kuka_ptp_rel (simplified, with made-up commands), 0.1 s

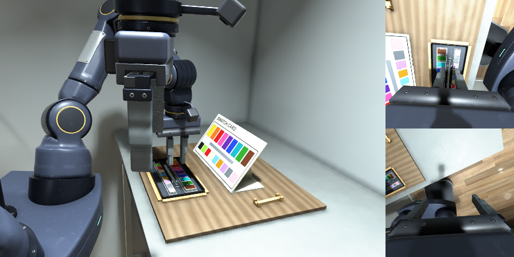R joints -36 -2 -14 97 -19 93 23, 340 -201 287, 0 0 -100, 0 -100 0, 110. L joints 34 22 59 119 -42 65 -23, 358 167 95, 0 0 -100, -94 -33 0, 23. Torso joints 430. Base. Camera 385 -518 406, 2 95 -31, 100 -1 4

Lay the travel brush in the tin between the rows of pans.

R: PTP_REL {A1 0.02, A2 0.08, A3 -0.02, A4 -0.07, A5 0.02, A6 0.01, A7 -0.03}
L: PTP_REL {A1 0.61, A2 -1.35, A3 1.26, A4 -1.41, A5 1.77, A6 1.87, A7 -1.32}
L: GRIP(44.9)
